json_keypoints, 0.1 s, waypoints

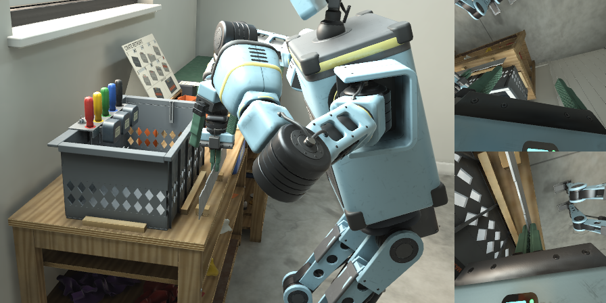R 368 -194 102, -1 2 -100, -99 14 1, 3. L 368 249 365, 16 -13 -98, 63 78 0, 110. Base. Camera 349 1233 703, -1 -93 -36, -100 -1 5
{"right": {"points": [368.8, -195.9, 222.1, 379.1, -195.6, 102.0, 356.4, -192.4, 102.3]}, "left": {"points": [348.4, 264.2, 482.2, 408.3, 299.5, 364.8, 327.0, 198.0, 364.7]}, "base": [0.0, 0.0, 0.000]}

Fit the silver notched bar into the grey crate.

{"right": {"points": [335.6, -188.0, 251.0, 344.5, -187.4, 130.9, 324.7, -184.6, 131.1]}, "left": {"points": [347.4, 264.5, 481.7, 407.4, 299.8, 364.3, 326.1, 198.4, 364.2]}, "base": [0.0, -0.2, 0.000]}
